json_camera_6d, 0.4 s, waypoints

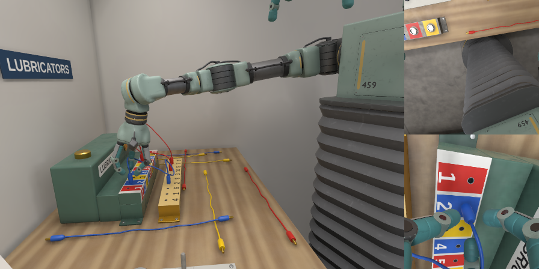R -215 104 693, -20 93 30, -94 -27 21, 30, tips 0 -22 146, 19 11 146, -21 12 147. L 191 -250 443, 3 97 23, -41 -20 89, 142, tips 0 82 147, 71 -41 147, -71 -41 147. Base. Camera 384, -3 -97 -23
{"right": {"position": [-0.215, 0.104, 0.693], "rotation": [-0.278, 0.237, -0.931, -0.940, -0.267, 0.212], "gripper": 0.030, "thumb": [0.000, -0.022, 0.146], "index": [0.019, 0.011, 0.146], "middle": [-0.021, 0.012, 0.147]}, "left": {"position": [0.191, -0.250, 0.443], "rotation": [-0.912, 0.125, -0.391, -0.409, -0.199, 0.890], "gripper": 0.142, "thumb": [0.000, 0.082, 0.147], "index": [0.071, -0.041, 0.147], "middle": [-0.071, -0.041, 0.147]}, "base": [0.000, 0.000, 0.000]}

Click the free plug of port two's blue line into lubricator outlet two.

{"right": {"position": [-0.194, 0.023, 0.686], "rotation": [-0.111, 0.242, -0.964, -0.990, -0.108, 0.087], "gripper": 0.030, "thumb": [0.000, -0.023, 0.146], "index": [0.019, 0.011, 0.147], "middle": [-0.020, 0.012, 0.147]}, "left": {"position": [0.191, -0.250, 0.443], "rotation": [-0.912, 0.124, -0.391, -0.409, -0.200, 0.890], "gripper": 0.142, "thumb": [0.000, 0.082, 0.147], "index": [0.071, -0.041, 0.147], "middle": [-0.071, -0.041, 0.147]}, "base": [0.000, 0.000, 0.000]}
